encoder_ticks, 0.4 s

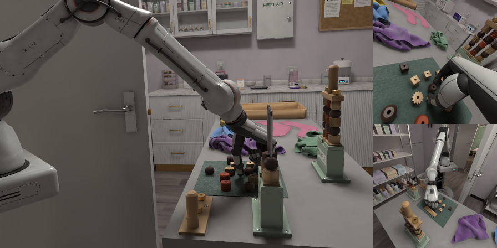R joints 32 46 87 46 23 -64, 720 -300 827, 3 13 -99, 96 -27 -1, 20, tips 21 37 177, 22 95 178, 9 62 105, -14 57 94, -30 56 84. Torso joints 526. Base. Camera -71 -904 1187, 65 74 -20, 74 -67 -5
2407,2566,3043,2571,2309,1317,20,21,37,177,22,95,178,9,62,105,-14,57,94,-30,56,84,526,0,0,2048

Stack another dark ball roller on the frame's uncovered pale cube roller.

2408,2566,3044,2571,2309,1316,12,21,42,176,22,89,179,9,62,106,-15,57,94,-30,56,85,526,0,0,2048
